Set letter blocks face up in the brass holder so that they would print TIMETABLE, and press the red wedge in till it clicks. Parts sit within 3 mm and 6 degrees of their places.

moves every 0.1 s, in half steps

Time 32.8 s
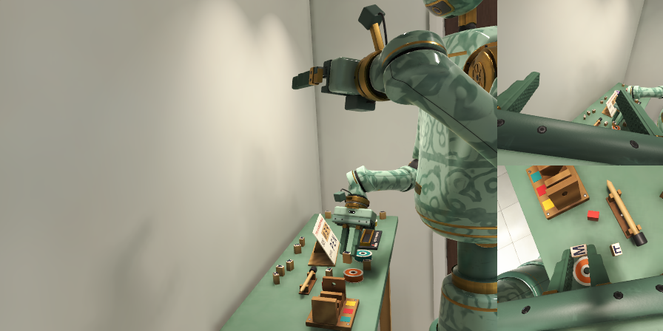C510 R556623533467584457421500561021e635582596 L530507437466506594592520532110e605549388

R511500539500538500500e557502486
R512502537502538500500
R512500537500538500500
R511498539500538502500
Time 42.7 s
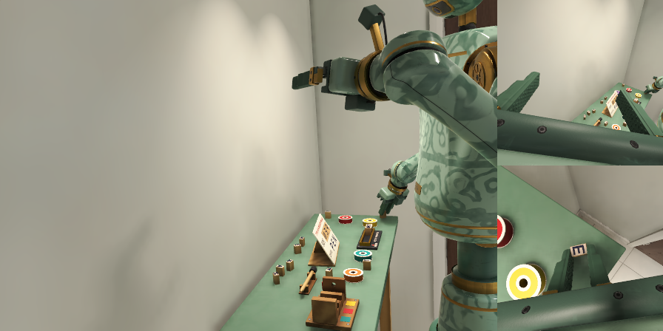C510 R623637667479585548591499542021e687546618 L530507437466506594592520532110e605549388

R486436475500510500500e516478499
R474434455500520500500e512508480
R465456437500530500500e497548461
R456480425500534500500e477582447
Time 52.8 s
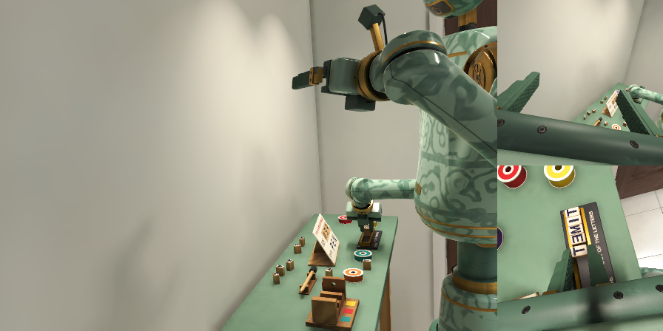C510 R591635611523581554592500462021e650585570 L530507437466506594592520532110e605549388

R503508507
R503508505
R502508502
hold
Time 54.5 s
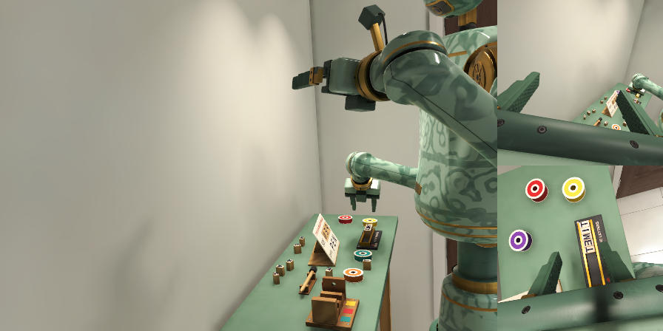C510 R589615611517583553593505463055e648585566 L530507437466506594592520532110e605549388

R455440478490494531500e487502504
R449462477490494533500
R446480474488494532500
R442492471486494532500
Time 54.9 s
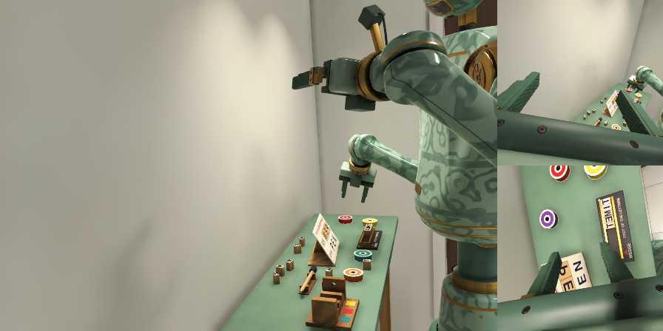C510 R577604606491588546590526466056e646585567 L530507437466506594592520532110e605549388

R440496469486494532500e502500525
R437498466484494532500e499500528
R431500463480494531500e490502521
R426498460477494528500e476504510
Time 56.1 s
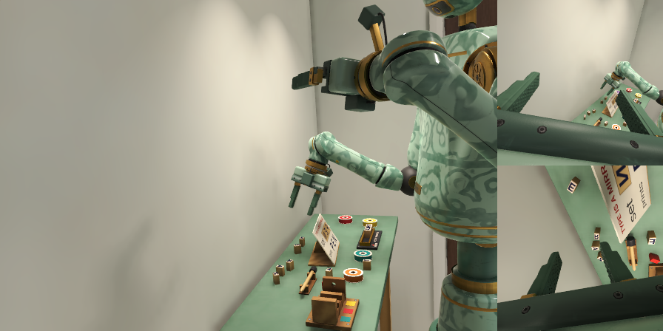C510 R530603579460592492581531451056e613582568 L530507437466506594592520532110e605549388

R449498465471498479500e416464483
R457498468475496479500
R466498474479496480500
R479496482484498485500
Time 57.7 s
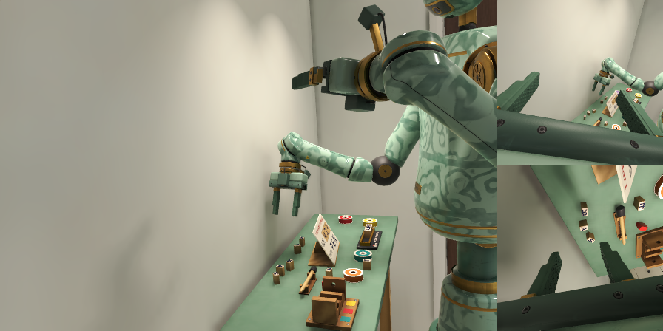C510 R517603570481593468586500449056e594573570 L530507437466506594592520532110e605549388

B504515500
B506526500
B507532500
B507529500
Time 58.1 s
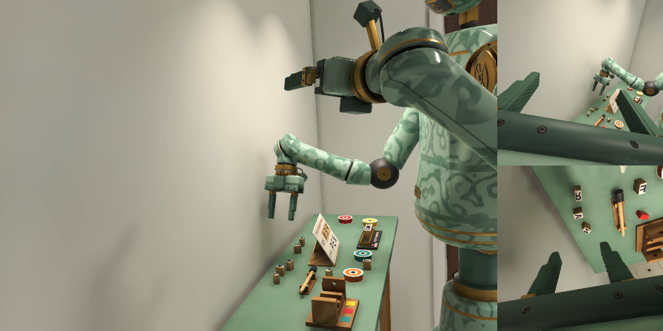C510 R512603558481593468586500449056e590573561 L525507425466506594592520532110e601549379

B505519500
hold
hold
R503500505
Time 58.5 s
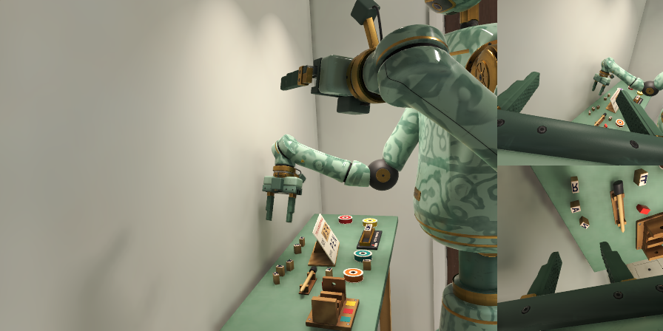C510 R512603556481593467586500449056e588573556 L524507424466507594592520532110e599549374

hold
hold
hold
hold
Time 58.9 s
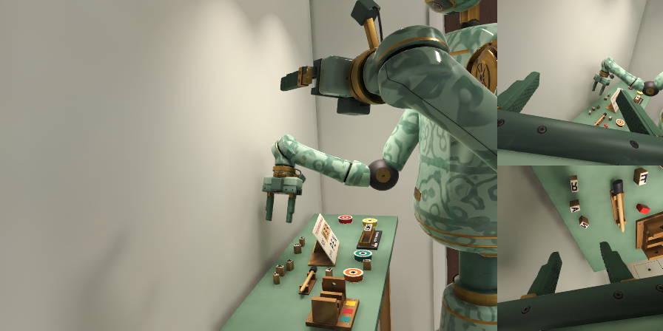C510 R511603556481593468586500449056e589574556 L524507423466506594592520532110e599549374

R502524502
R500552500
R500576500
R502588502
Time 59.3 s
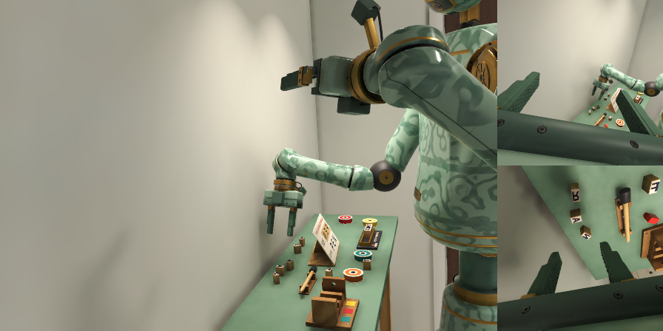C510 R511616556481593467586500449056e591575559 L524507423466506594592520532110e599549374

R502578502
R502556502
R502530502
R502510500
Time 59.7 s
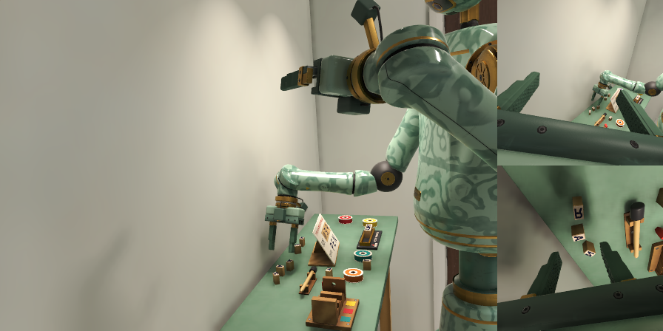C510 R512627556481593467586500449056e593576562 L524507423466506594592520532110e599549374

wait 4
R500498500
hold
R500498500
hold
hold
R497522495500498500478
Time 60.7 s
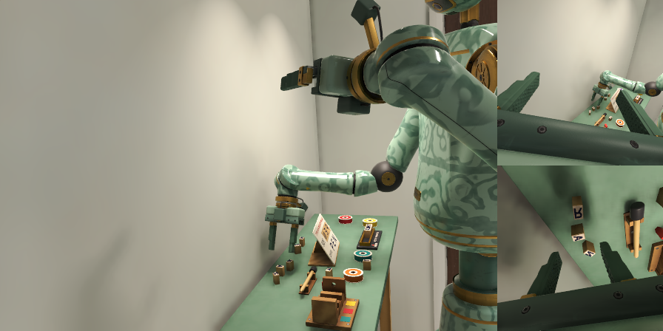C510 R512626556481593467586500449056e593576562 L524507423466506594592520532110e599549374

R495546493500496500500
R497554495
R496550497500498500500
R498538500
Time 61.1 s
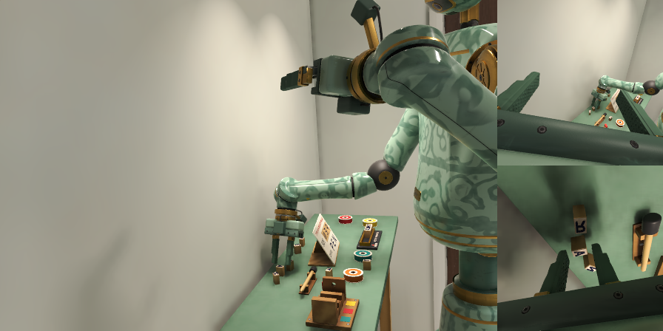C510 R511637554482593467587500451034e591575563 L524507423466506594592520532110e599549374

R500526500
R502514500
R502504500
hold
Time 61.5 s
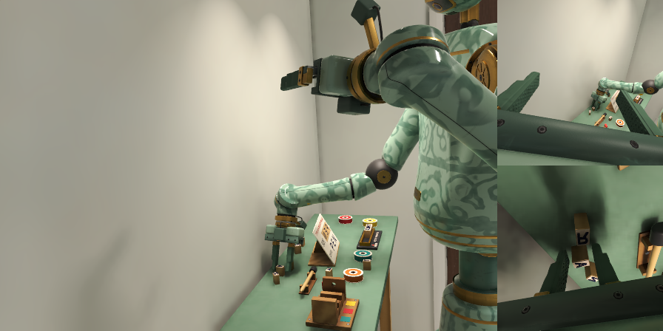C510 R511641554482593467587500452034e590574563 L524507423466506594592520532110e599549374

hold
R500500500500500500466
hold
hold
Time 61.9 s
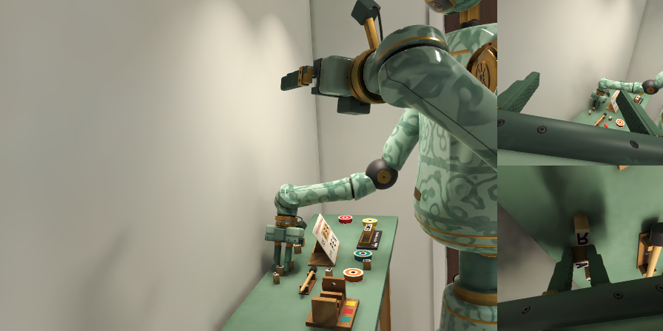C510 R511641554482593467587500452021e590574563 L524507423466506594592520532110e599549374

hold
R500494500
R500468500
R502440500
R504414501502498500500e509506494
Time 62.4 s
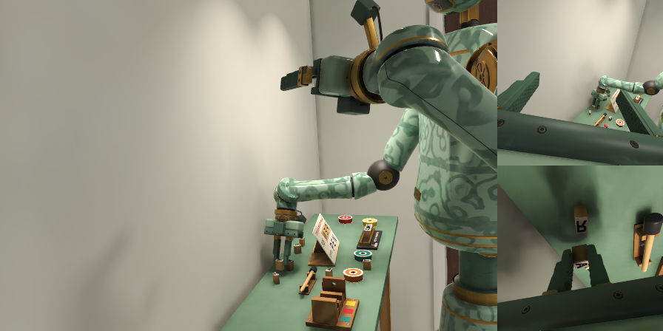C510 R511634555481593467587500451021e592575562 L524507423466506594592520532110e599549374

R504396499502496502500
R506392501502494502500
R509396504505490505500
R514410511510482510500
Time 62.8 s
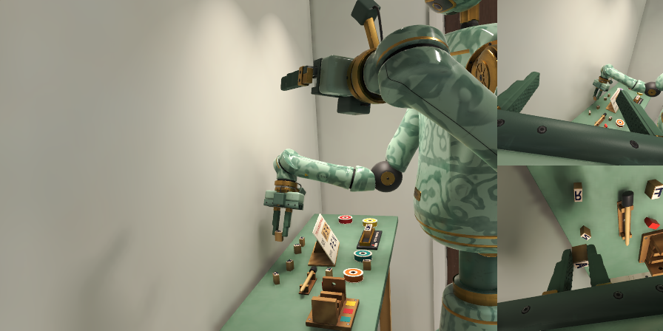C510 R512611555479593469589505455021e592576559 L524507423466506594592520532110e599549374

R520432514514476515500
R523464516517472517500
R525488519520470516500
R527498519518470515500
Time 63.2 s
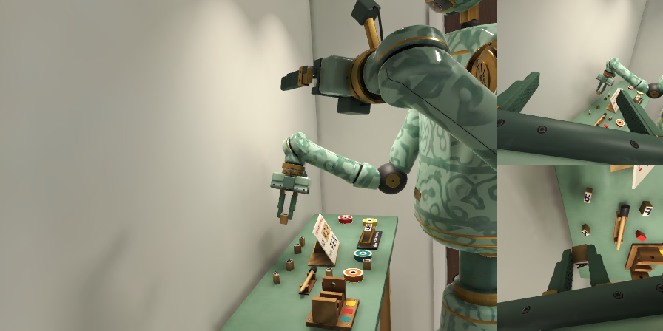C510 R517602559474593476595521476021e597578560 L524507423466506594592520532110e599549374

R527500519518470515500
R525500519520470514500
R525500519520470512500e536510537
R527502519521472510500
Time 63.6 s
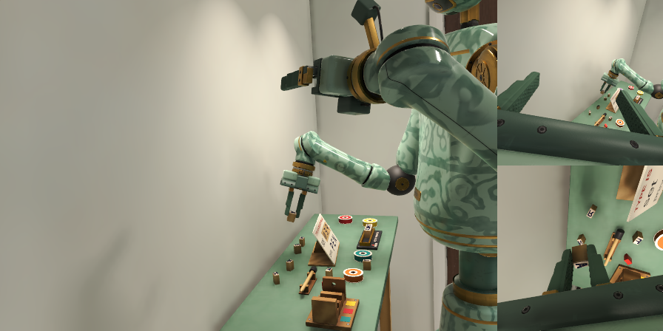C510 R522602563468593484594533502021e605581567 L524507423466506594592520532110e599549374

R527500519521470510500
R527500521521470510500
R527500519521470508500
R527500519521470506500
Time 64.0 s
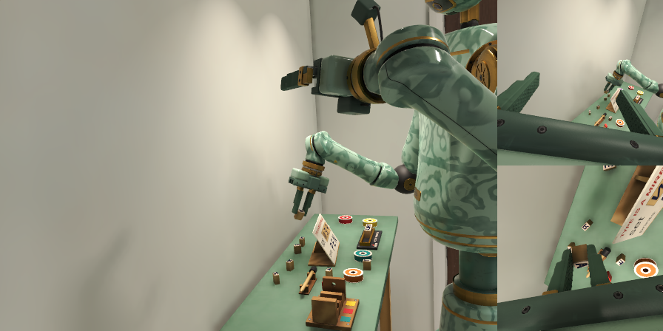C510 R528602567465593490589537526021e613582574 L524507423466506594592520532110e599549374

R527500519521470506500
R529500521522468504500
R529500519522468502500
R529500519522470502500
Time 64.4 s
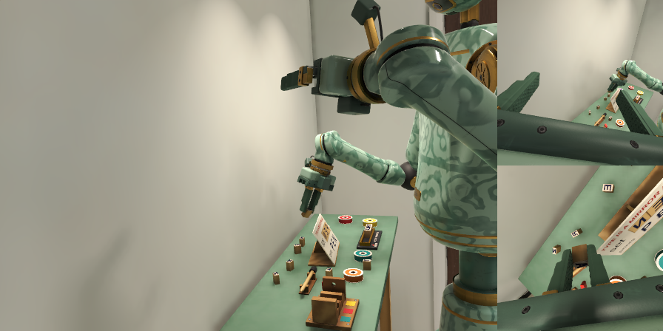C510 R535602572463593498577532556021e620581582 L524507423466506594592520532110e599549374

R529500519520470502500
R527498519520468500500
R529500519521470498500
R529500519521470498500
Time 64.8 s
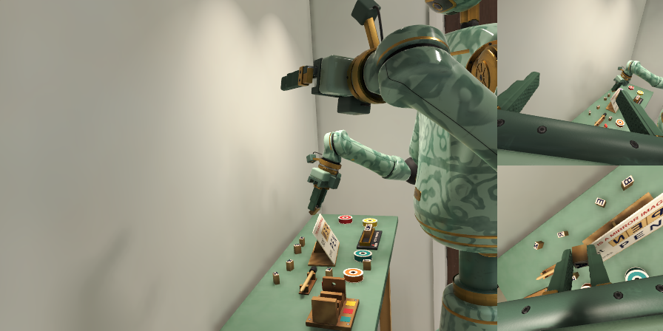C510 R541602576462593504561522576021e626579590 L524507423466506594592520532110e599549374

R529500519521468496500
R529500519521468494500
R529500519521470494500
R531500520519470493500
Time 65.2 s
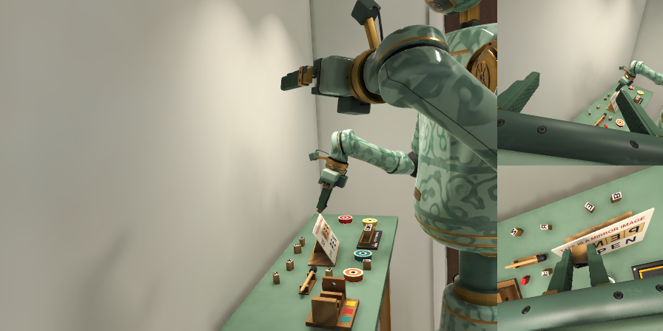C510 R547602581464593510540506591021e631575598 L524507423466506594592520532110e599549374

R531500520520470491500
R531500520520468489500
R529500519518468489500
R529500519517470487500
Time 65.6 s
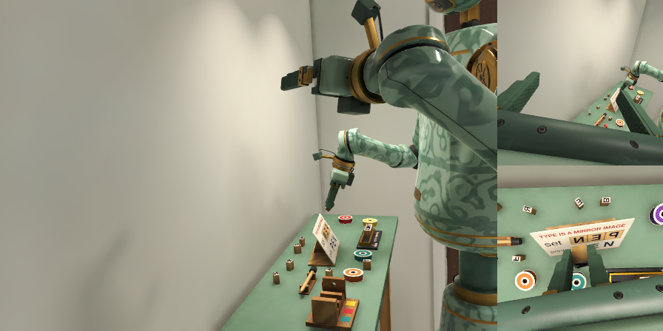C510 R553602584467593515520491598021e635570605 L524507423466506594592520532110e599549374

R531500520517470487500
R531500518517470487500
R531500518517468485500
R529500519515468482500
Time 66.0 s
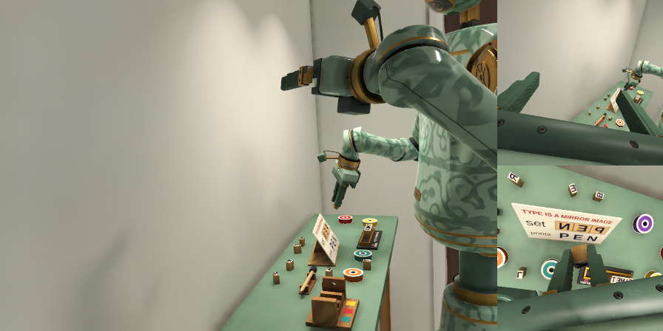C510 R560602588473594520494478597021e638564612 L524507423466506594592520532110e599549374

R529500519513470482500
R531500518513470482500
R531500518513470482500
R531500520512470480500
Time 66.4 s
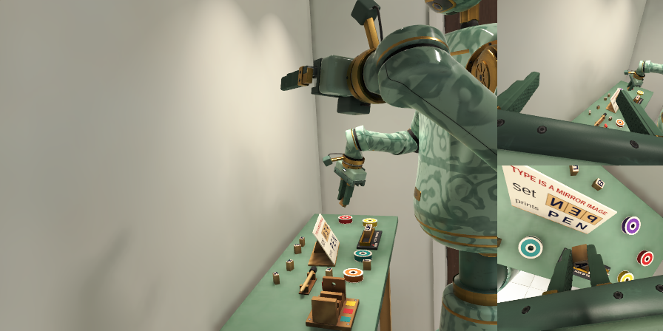C510 R568602593481595525464470588021e639558618 L524507423466506594592520532110e599549374

R531500520510470479500
R529500517510472479500
R531500518510472477500
R531500518508470477500
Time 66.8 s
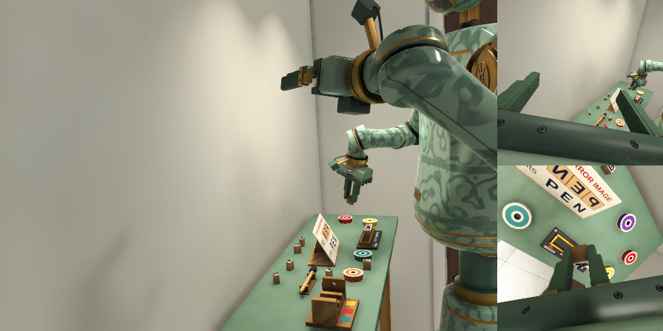C510 R574602597489595528443471577021e639552623 L524507423466506594592520532110e599549374

R529500517506470477500
R531500518506472477500e500482510
R529500517504474476500
R529502517505472474500
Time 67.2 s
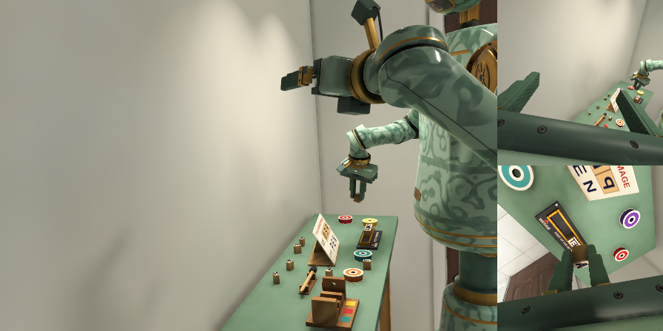C510 R581602601501595532421481558021e640547626 L524507423466506594592520532110e599549374

R529510517505472474500
R528540515502476476500
R524572514500480478500
R517594509500484486500
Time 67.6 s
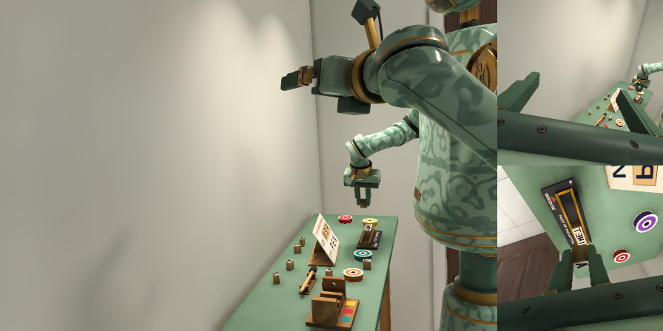C510 R588611604513593534409497542021e640548625 L524507423466506594592520532110e599549374

R507602505499490494500
R504592503e511546463
R500572500
R500540498502500502500
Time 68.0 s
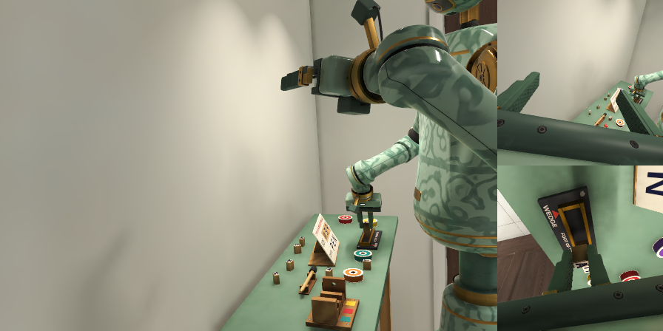C510 R589631605515593534407501538021e642558617 L524507423466506594592520532110e599549374

hold
R500500500
hold
hold
hold
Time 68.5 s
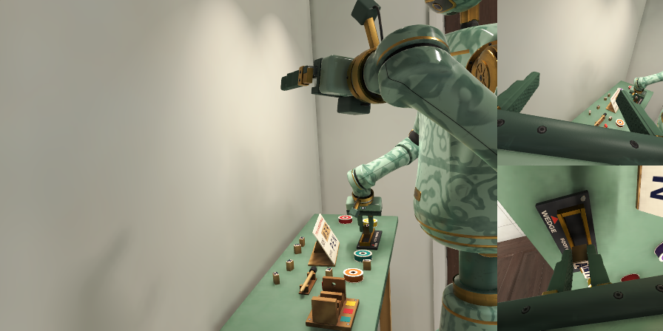C510 R589633605514593535407500537021e642559617 L524507423466506594592520532110e599549374

R501508508
R503514517500502500500
R504512513
R501510504
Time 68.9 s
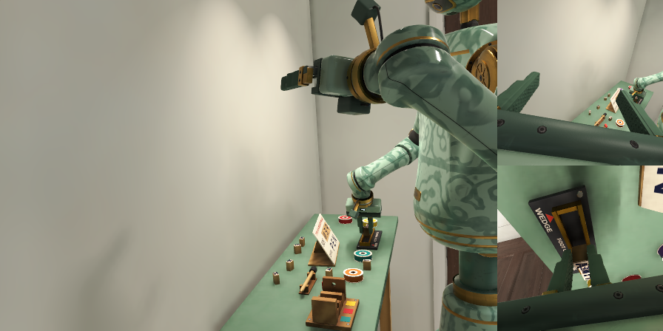C510 R589635607514593535408500538021e643558617 L524507423466506594592520532110e599549374

R500512500
R500512500
R501510504
R503508509
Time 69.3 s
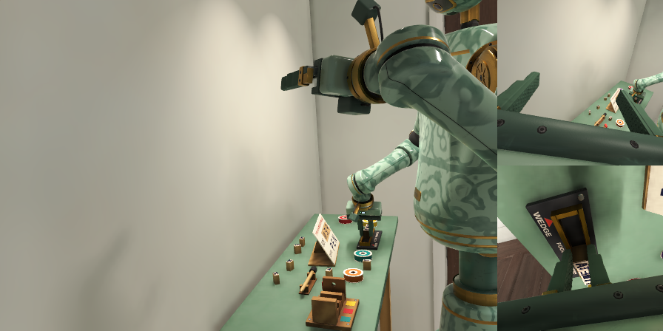C510 R590638608515593535408500538021e643559616 L524507423466506594592520532110e599549374

R503508507
R501508504
R502508502500500500500
hold
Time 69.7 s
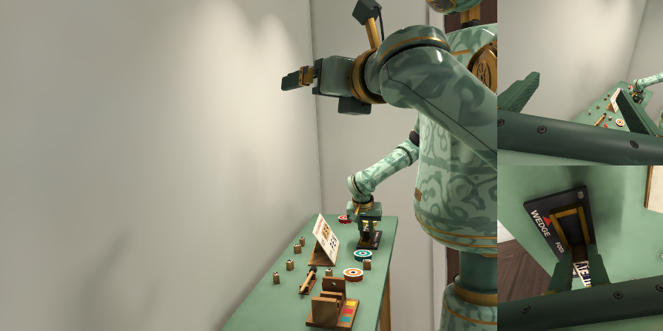C510 R590638608515593535408500538021e643559616 L524507423466506594592520532110e599549374

hold
R502508502500500500513
hold
R504508501
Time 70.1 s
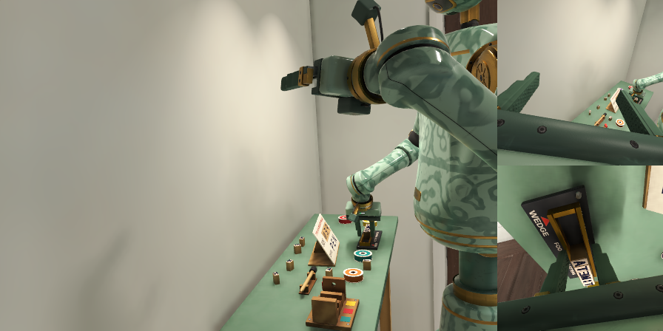C510 R589638608515593535408501538033e642559616 L524507423466506594592520532110e599549374

hold
R504492501
R504466501
R500432500
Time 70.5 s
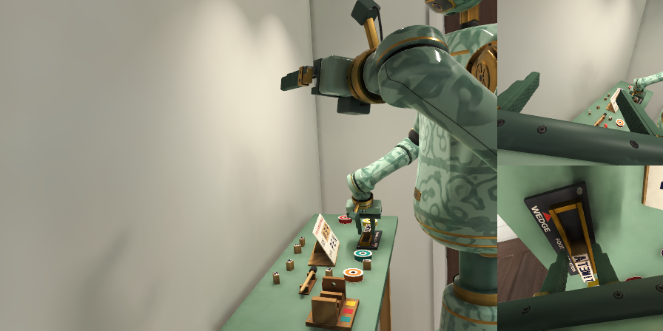C510 R590635609515593535408501538034e643557618 L524507424466506594592520532110e599549374

R498406498500502502500
R494394499501506504500
R487394502501508506500
R477410502500514512500e487456526
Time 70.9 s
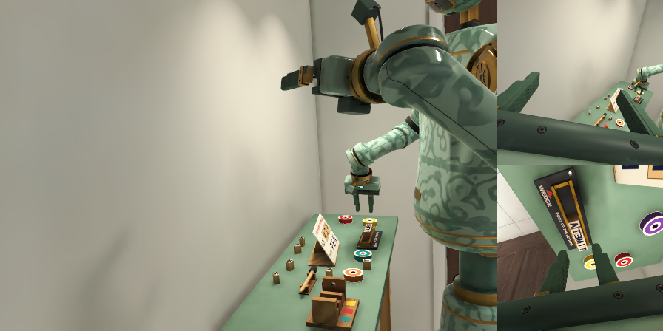C510 R588613609512593535409497541034e642546626 L524507423466506594592520532110e599549374

R467438502501524518500e490480512
R461466503502528523500e490500500
R457486502500530522500e491514494
R457496504498530522500e492522488
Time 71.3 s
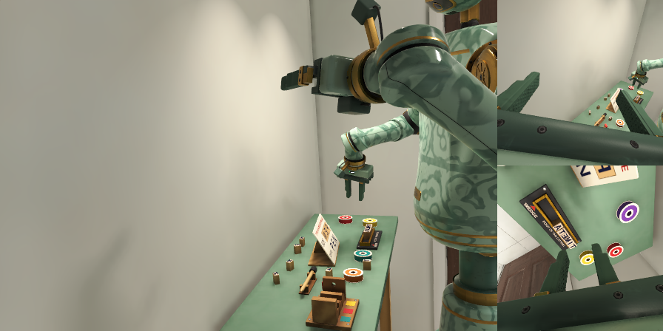C510 R580604609504594533421483559034e640545627 L524507423466506594592520532110e599549374

R457500502498530522500
R457500502496530522500
R457498502496530522500
R457498502496530522500
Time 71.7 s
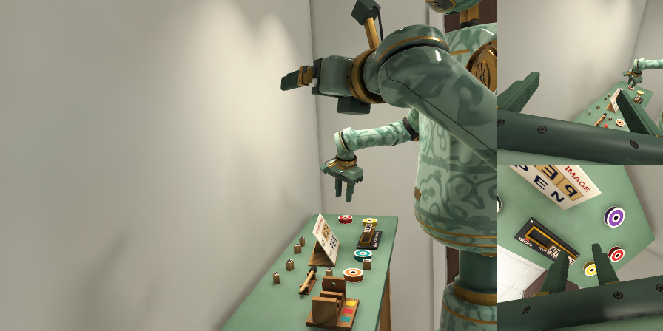C510 R570604610496595531441473576034e637550624 L524507423466506594592520532110e599549374

R457500501492530521500
R457500502493530519500
R457498502493532519500
R457498501491532519500e483526481
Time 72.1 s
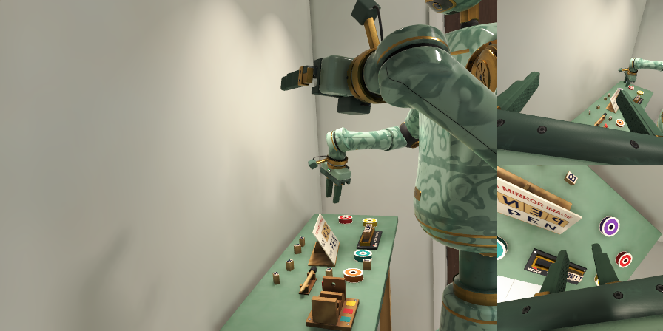C510 R560604611489595528465470589034e634555621 L524507423466506594592520532110e599549374

R457498502489530516500e483526481
R457500502487530516500
R457500502487532516500
R459500501487532514500
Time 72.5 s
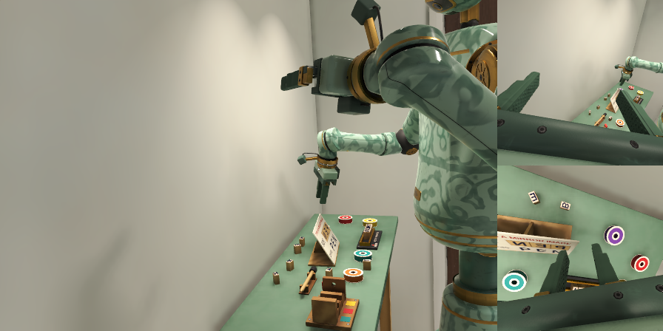C510 R551605611484596522492476597034e629560617 L524507423466506594592520532110e599549374

R459498501486532512500
R457498502486532512500
R457498501484532509500
R459508501484532507500
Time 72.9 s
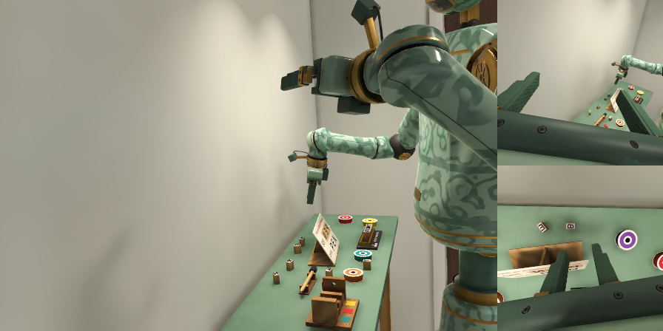C510 R541605611481597516518488598034e622563613 L524507423466506594592520532110e599549374

R459526501484532507500
R465554502487528506500
R475582502489518504500
R486598501493510503500
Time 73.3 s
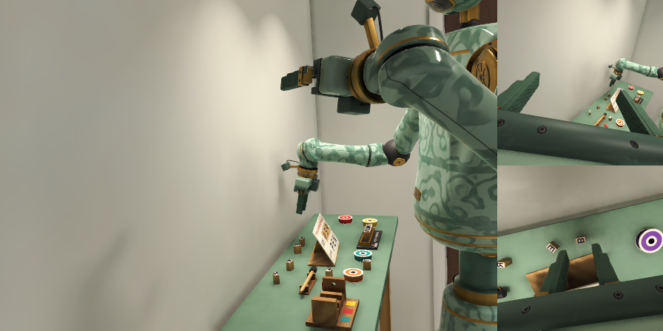C510 R534614612481598510537498593034e616567607 L524507423466506594592520532110e599549374

R496598501
R500572500502502502500
R502532500
hold
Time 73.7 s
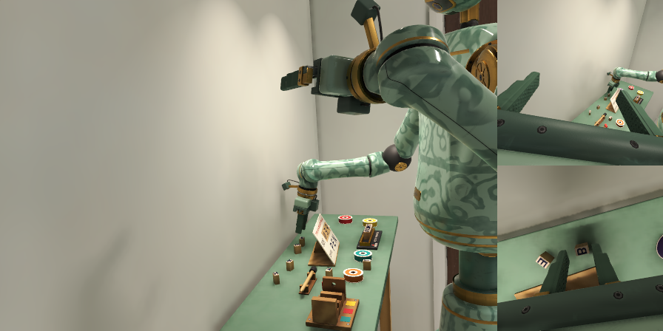C510 R532631612480598509541500591034e615570603 L524507423466507594592520532110e599549374

R502500500
hold
hold
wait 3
R498516502500498500500
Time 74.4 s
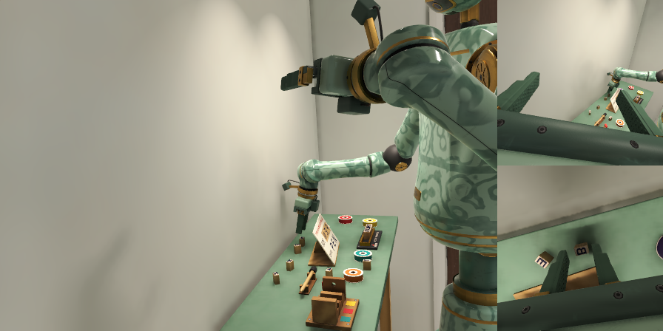C510 R533632612479597509540500592034e616570603 L524507423466506594592520532110e599549374

R495530503500496500500
R496532501500496500500
R498530502
R500522502500498500500
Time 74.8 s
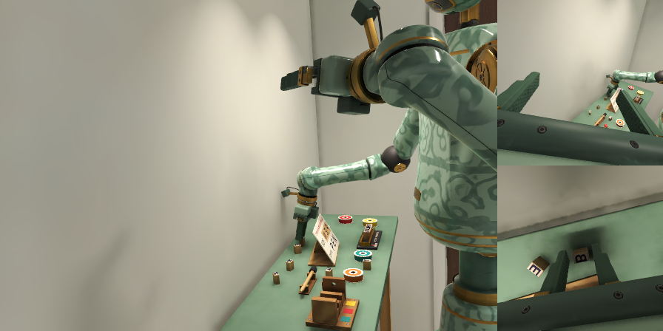C510 R532639612480598509538500592034e614571601 L524507423466506594592520532110e599549374

R500514500
R500508500
hold
hold
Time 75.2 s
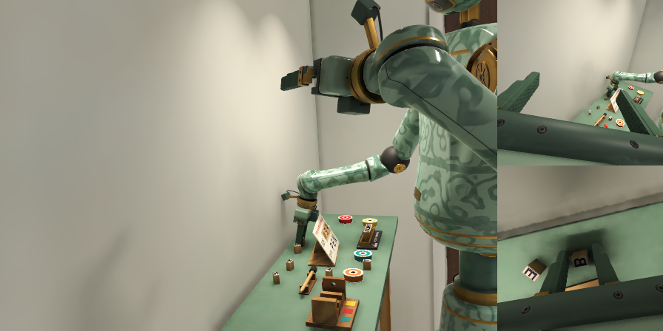C510 R532641612480598508537500593034e613571600 L524507423466506594592520532110e599549374

R500500498500500500466
hold
hold
hold
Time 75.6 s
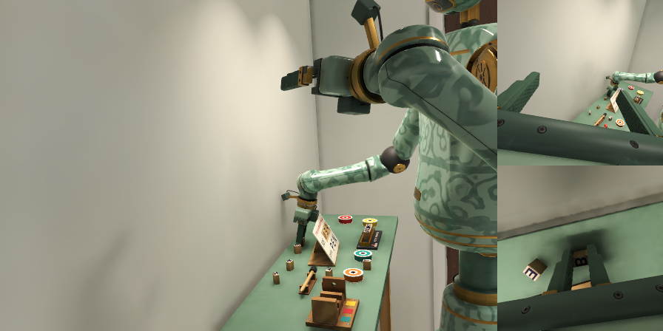C510 R532641612480598508537500593021e613571600 L524507423466506594592520532110e599549374

R502496500
R502472500
R502442500
R502416500
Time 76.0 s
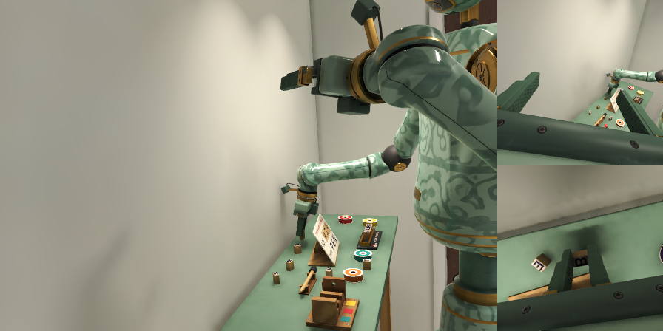C510 R532632612479597509538500593021e615570602 L524507423466506594592520532110e599549374

R502400498498498500500
R507396497498494500500
R511396496500490500500e505480527
R521406496500482498500e513478531
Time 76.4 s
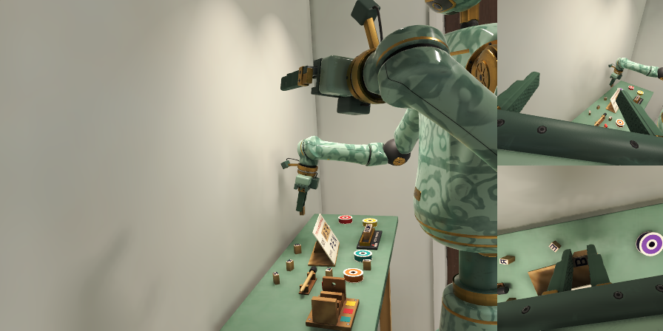C510 R534609611478597507532500595021e617566608 L524507423466506594592520532110e599549374

R532422493498472498500e522474534
R540454491498466500500
R544484492500464500500
R544498492500464498500
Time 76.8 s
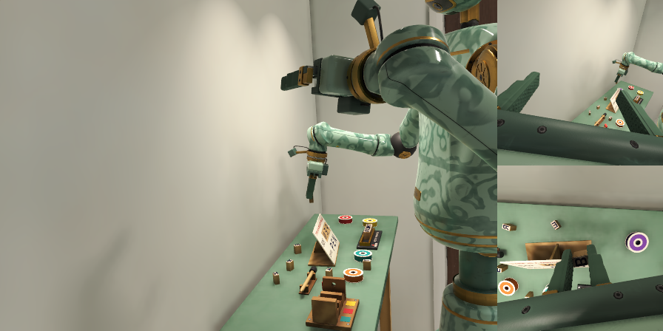C510 R543601610477597502507500600021e624562615 L524507423466506594592520532110e599549374

R543500489500464498500
R545500490500462500500
R545500490500462500500e543492508
R544500492500464500500e540492505
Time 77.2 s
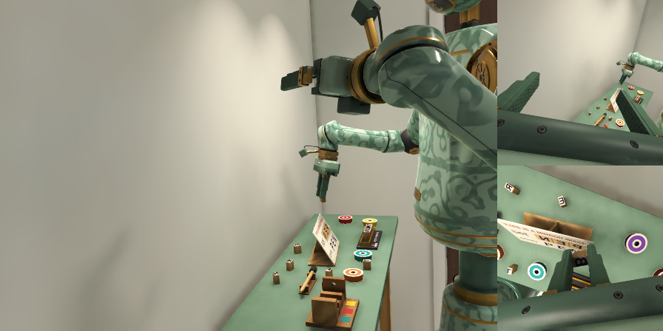C510 R553601607478597495478500598021e634559617 L524507423466506594592520532110e599549374

R544500492500464498500e540490505
R544500492500464498500
R545500490500464500500
R546502490500464500500
